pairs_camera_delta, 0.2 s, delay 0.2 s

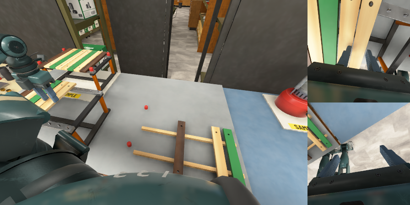R 477 188 176, 0 71 70, 87 35 -35, 110. L -426 -18 510, 0 71 70, 98 16 -15, 40. Base. Head 30 45. Camera 517, 0 -71 -70

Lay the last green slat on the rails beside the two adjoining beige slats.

L: position x=+46 y=-12 z=-21 rotation rx=+0.1 ry=+0.0 rz=-0.1 | base forward=+0 left=+0 turn_left=+0.0
